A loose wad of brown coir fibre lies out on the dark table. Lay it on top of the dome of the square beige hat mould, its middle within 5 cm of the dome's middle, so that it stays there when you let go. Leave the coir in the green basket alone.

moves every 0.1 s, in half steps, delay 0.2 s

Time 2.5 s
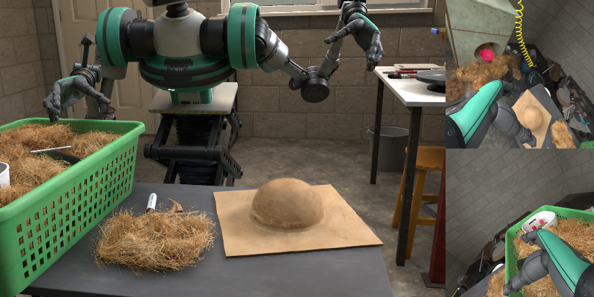C519 R418554489561532428425495434096t515488623i521606624m504606625r487607622l472604602e393596604 L577530519435546439424464554096t515512623i521394624m504394625r487393622l472396602e574568612

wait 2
Li501500500r500511501l500502501
Li502500500m501500500r500542494l502524507
Li502500500m502500500r502563467l506554496
Lr503551448l507561468
Lr502523457l505538455
Ll501511465
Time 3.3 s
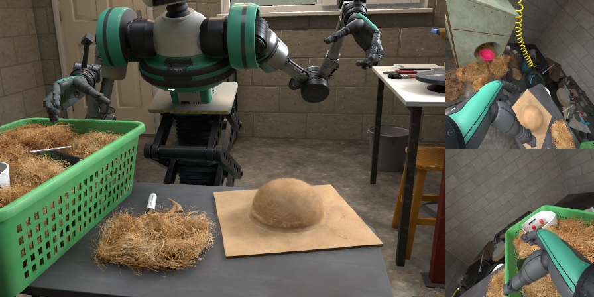C519 R418554489561532428425495434096t515488623i521606624m504606625r487607622l472604602e393596604 L577530519435546439424464554096t515512623i523395624m505394625r488438613l474423609e574568612

Ll500500486
Li501502501r500499495l500499494
L494508487499502498500t500494501i500509501m500506500
L486522464498508497500t500489501i500514501m500512500
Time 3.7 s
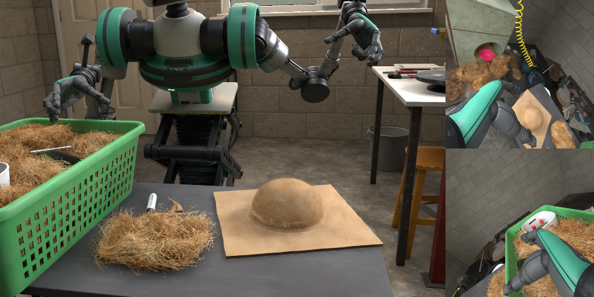C519 R418554489561532428425495434096t515488623i521606624m504606625r487607622l472604602e393596604 L577530519435546439424464554096t515512623i523394624m506394625r490460570l478462563e574568612

L474536443495512496500t500489501i500511500m500512500
L464546430492516495500t500494500i500503500m500505500
L451548425491522497500t500495500i500501500m500505500
L441548424491524497500t500490501i500505500m500505500r500500499l501500499
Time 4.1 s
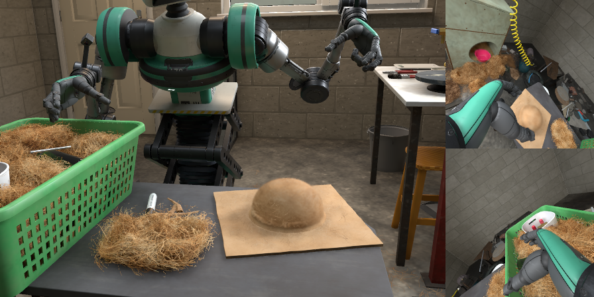C519 R418554489561532428425495434096t515488623i521606624m504606625r487607622l472604602e393596604 L574534512433546442426466558081t515502624i523408626m506404625r490460566l478461560e575568611

L433548427488526496500t500498500i500502500m500502500r500501500
L428546430486526497500t500492500i500503500m500503500r500500499
L424544435486528497500t500503500i500498500m500499500r500500501e512498471
L419542438486528497500t500503500
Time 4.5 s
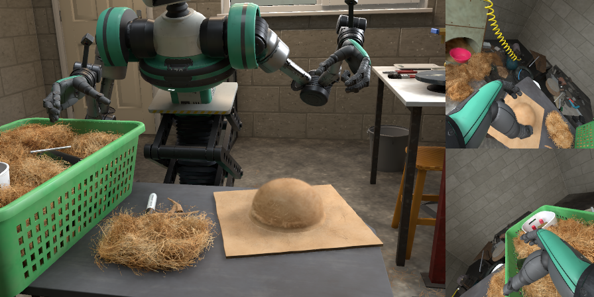C519 R418554489561533428425495434096t515488623i521606624m504606625r487607622l472604602e393596604 L560546495423544453439474575070t515495625i523411626m506409625r490460566l479461559e576570604

L416540440485528495500
L413536444484528494500
L411536448485526491500
L410536449483524489500r500500499
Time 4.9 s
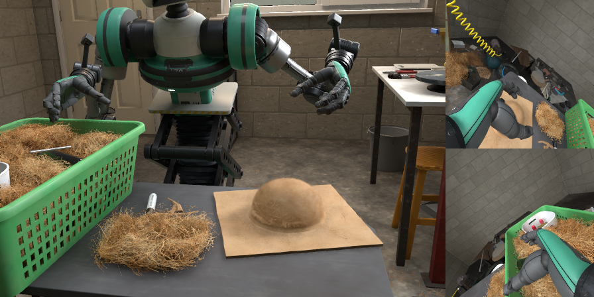C519 R418554489561532428425495434096t515488623i521606624m504606625r487607622l472604602e393596603 L542555482416542466456484588073t515497625i523410626m506409625r490460567l479461559e579569596

L406534451485522488500
L406534454486522485500
L406534454488520482500
L405534457490516480500
